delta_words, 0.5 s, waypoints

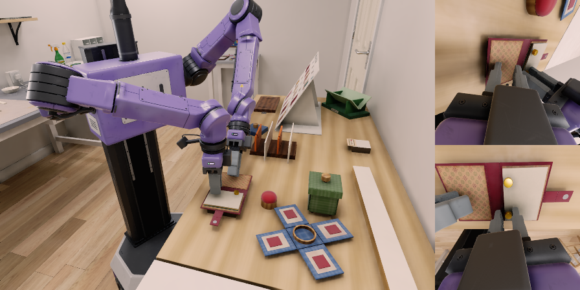R -28 456 611, 0 100 1, -13 1 -99, 21. L 25 457 681, -17 78 -60, -22 -63 -75, 25. Base. Camera 1303, -2 47 88, 100 5 0

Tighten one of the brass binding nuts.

R down 1 ccw 71 L down 3 open 1 B500500500
